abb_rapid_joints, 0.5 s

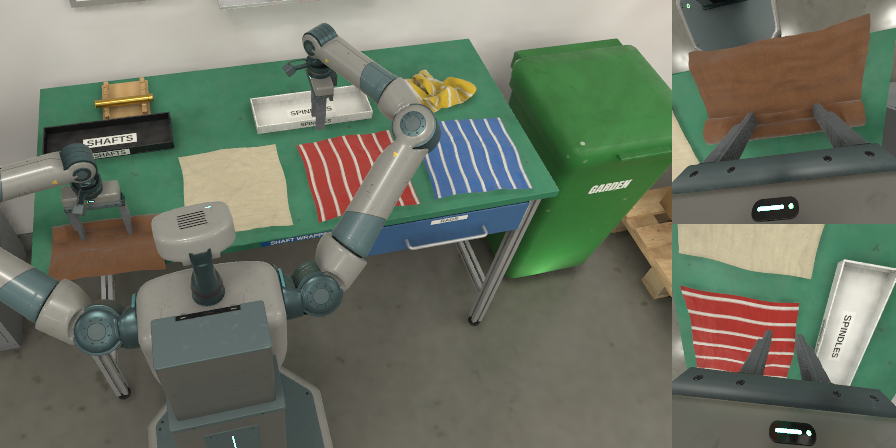R joints 141 44 -126 87 -56 95 -57, 588 -357 990, 0 0 -100, 100 1 0, 43. L joints 129 53 -102 134 -60 89 -104, 397 242 880, 0 0 -100, 3 100 0, 104. Torso joints 444. Base. Camera -653 -50 2195, 58 -18 -80, -23 -97 5
T_ROB_R: MoveAbsJ [141.1,43.8,-126.2,87.2,-56.2,95.1,-57.0], vmax, fine, tool0;
T_ROB_R: g_MoveTo 42.5;
T_ROB_L: MoveAbsJ [128.9,53.5,-101.9,133.9,-60.4,88.9,-104.0], vmax, fine, tool0;
T_ROB_L: g_MoveTo 103.7;
Set_torso [443.5];
Set_base [0.0,0.0,0.0];

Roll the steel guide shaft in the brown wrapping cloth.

T_ROB_R: MoveAbsJ [141.1,43.8,-126.2,87.1,-56.2,95.1,-57.0], vmax, fine, tool0;
T_ROB_L: MoveAbsJ [128.0,53.2,-102.2,132.6,-61.4,88.9,-105.0], vmax, fine, tool0;
